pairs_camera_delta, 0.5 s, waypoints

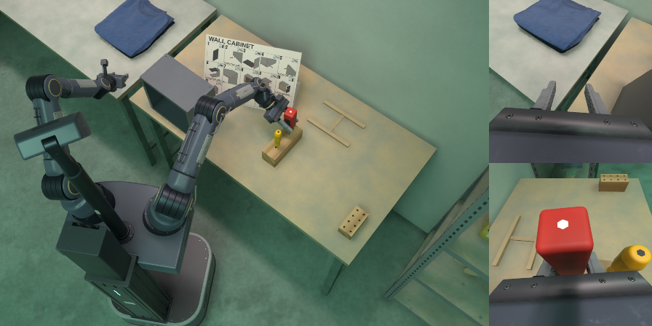R 196 -158 2054, 70 62 35, -50 78 -38, 42. L -547 -383 2188, 14 -39 91, 99 12 -10, 50. Base. Camera 1924, -4 -45 -89

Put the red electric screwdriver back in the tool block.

R: position x=+1 y=+8 z=+14 grip=+28 | L: position x=+0 y=+0 z=+0 | base forward=+0 left=+0 turn_left=+0.0
